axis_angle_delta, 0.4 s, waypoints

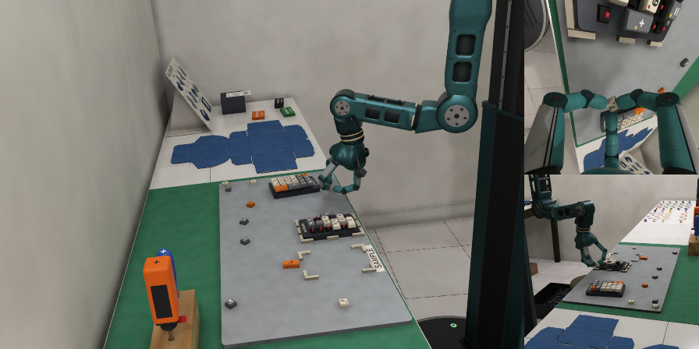R 350 -168 60, 41 -25 -88, 74 -47 48, 17, tips 0 -16 136, 14 8 136, -15 9 136. Base. Camera 787 1029 663, -19 -90 -39, -96 25 -9

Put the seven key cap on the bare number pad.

position: 1.6 3.8 0.4; rotation: -0.19 0.22 0.96 47.4; gripper: 0.2; thumb: 0.0 0.3 -0.3; index: -0.7 -0.4 -0.5; middle: 0.7 -0.4 -0.4
